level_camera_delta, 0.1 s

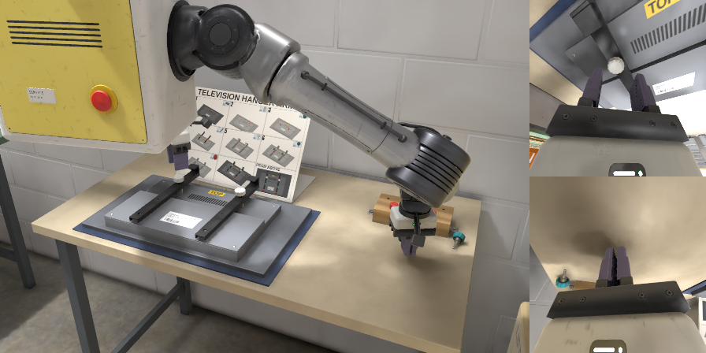R 336 685 979, 1 100 5, -100 1 -3, 4. L -253 590 1273, 0 100 0, 46 0 -89, 45. Base. Camera 1531, -1 45 89, 100 1 0

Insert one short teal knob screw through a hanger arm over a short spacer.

R451483509512488502496 L506449490498489502503 B500500500
